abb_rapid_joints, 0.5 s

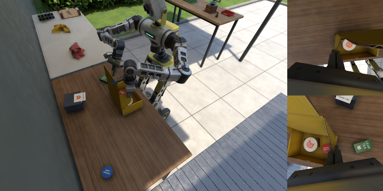R joints 82 15 -78 102 -120 94 70, 469 20 165, 42 9 -90, 21 -98 0, 2. L joints 88 47 -73 84 -94 100 7, 521 271 199, 8 -4 -100, -49 -87 0, 2. Torso joints 378. Base. Camera 818 733 853, -43 -48 -77, -76 65 2
T_ROB_R: MoveAbsJ [82.2,14.7,-77.5,101.9,-119.7,93.9,70.2], vmax, fine, tool0;
T_ROB_R: g_MoveTo 2.2;
T_ROB_L: MoveAbsJ [88.5,47.2,-73.3,83.7,-93.6,100.0,6.8], vmax, fine, tool0;
T_ROB_L: g_MoveTo 2.0;
Set_torso [378.3];
Set_base [0.0,0.0,0.0];

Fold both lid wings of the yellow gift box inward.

T_ROB_R: MoveAbsJ [82.6,5.4,-82.1,99.1,-127.9,102.0,93.5], vmax, fine, tool0;
T_ROB_R: g_MoveTo 0.0;
T_ROB_L: MoveAbsJ [86.0,51.7,-72.3,96.8,-97.4,95.4,33.8], vmax, fine, tool0;
T_ROB_L: g_MoveTo 0.0;
